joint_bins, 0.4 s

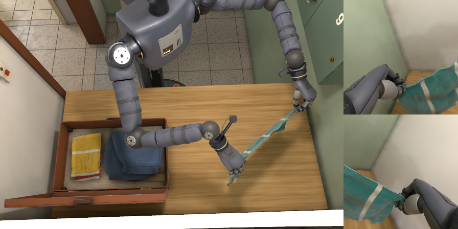R joints 57 28 -50 97 22 -74 49, 677 -122 308, 31 6 -95, 95 1 31, 0, tips 15 42 124, 21 53 126, 4 49 126, -13 47 122, -27 49 109. L joints 72 58 -75 95 56 -36 53, 673 253 307, 29 -34 -89, -95 -2 -31, 0, tips 15 -42 124, 22 -52 126, 3 -49 126, -13 -47 121, -28 -49 109. Torso joints 797. Base. Camera 662 -431 1402, -28 21 -94, 65 76 -2

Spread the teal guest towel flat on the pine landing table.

128 128 128 128 128 128 128 0 128 128 128 128 128 128 128 128 128 128 128 128 128 128 128 128 128 128 128 128 128 128 0 128 128 128 128 128 128 128 128 128 128 128 128 128 128 128 128 128 128 128
